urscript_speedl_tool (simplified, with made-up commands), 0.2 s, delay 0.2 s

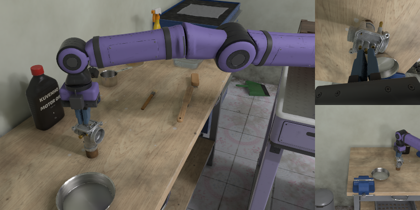R -214 465 650, -1 100 -1, 100 1 -1, 6. Camera 622, 0 55 84, 100 1 0

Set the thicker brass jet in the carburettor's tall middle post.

speedl(in_tool([0.013, 0.012, -0.001, 0.01, -0.02, -1.46]), a=5)
rq_move(218)
